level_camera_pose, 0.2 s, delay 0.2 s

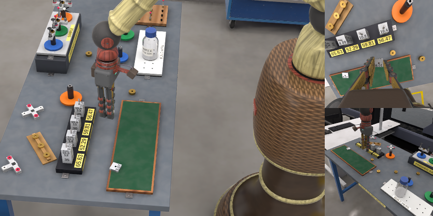R -121 1141 1276, 0 100 0, 28 0 96, 27. Camera 1231, 3 66 75, 100 -4 0
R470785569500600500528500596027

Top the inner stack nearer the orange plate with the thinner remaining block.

R450777565500600499511501599018
